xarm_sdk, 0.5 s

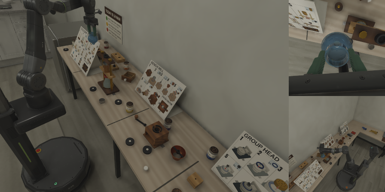R 588 169 436, 0 0 -100, 17 -99 0, 49. Base. Camera -75 -1107 982, 55 54 -64, 74 -67 7
arm.set_servo_cartesian([588.1, 168.7, 435.5, -179.9, 0.0, 9.8])
arm.set_gripper_position(380)
base.move(0.0, 0.0, 0.0)

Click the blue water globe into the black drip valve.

arm.set_servo_cartesian([587.1, 169.0, 436.3, -180.0, 0.0, 9.8])
arm.set_gripper_position(303)
base.move(-41.4, -75.7, 0.0)
